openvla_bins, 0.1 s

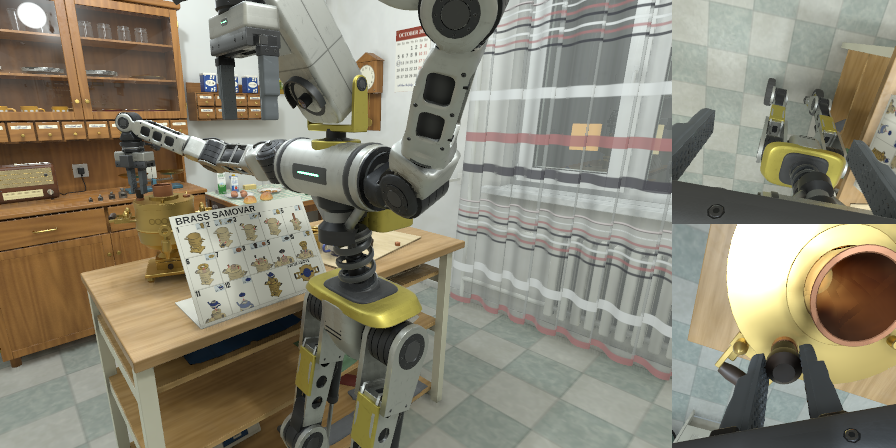R -630 -110 1271, 1 96 27, 96 7 -27, 27. L -119 -153 539, 1 96 27, -62 -21 76, 110. Base. Camera 524, -1 -96 -27

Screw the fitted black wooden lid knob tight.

128 128 128 128 166 139 36 128 128 128 128 128 128 255 128 128 128
